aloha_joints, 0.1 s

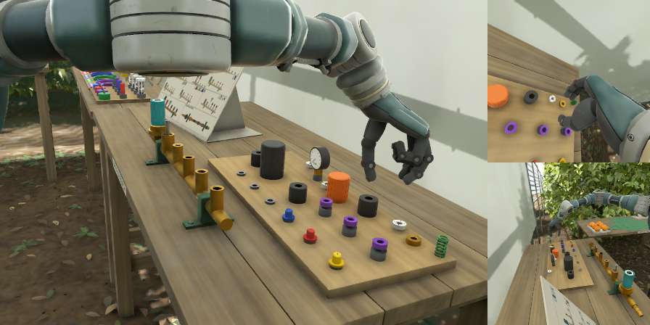R joints 109 63 -115 90 -113 62 -120, 622 -378 125, -1 0 -100, 91 -42 -1, 42, tips 15 19 124, 24 75 125, 6 75 125, -10 40 66, -21 39 60. Torso joints 662. Base. Camera 94 -815 369, 48 81 -34, 87 -49 4
[1.907, 1.097, -1.999, 1.574, -1.969, 1.074, -2.103, 0.43, 0.015, 0.019, 0.124, 0.024, 0.075, 0.125, 0.006, 0.075, 0.125, -0.010, 0.040, 0.066, -0.021, 0.039, 0.060, 0.662, 0.000, 0.000, 0.000]

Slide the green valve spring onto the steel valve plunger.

[1.846, 1.085, -1.992, 1.407, -1.941, 1.001, -2.174, 0.43, 0.016, 0.018, 0.124, 0.024, 0.075, 0.125, 0.006, 0.075, 0.125, -0.010, 0.040, 0.065, -0.021, 0.039, 0.060, 0.661, 0.000, 0.000, 0.000]
